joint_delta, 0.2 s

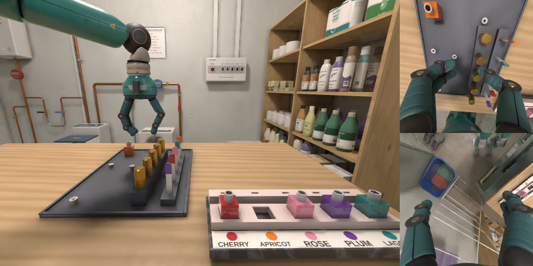R joints 156 -13 116 111 50 98 26, 329 -270 377, 0 0 -100, 0 100 0, 126, tips 0 -75 146, 12 74 147, -12 74 147. L joints 69 101 -69 96 -77 79 -30, 392 519 127, 0 1 -100, 76 -65 -1, 39, tips 0 29 146, 12 -27 146, -12 -27 146. Torso joints 482. Base. Head 45 14. Camera 174 66 237, 68 69 -25, 71 -70 0

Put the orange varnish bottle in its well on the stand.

Ri500500500m500500500 L519501453402517493402500t500500499i500501500m500501500 B500500500 E499500
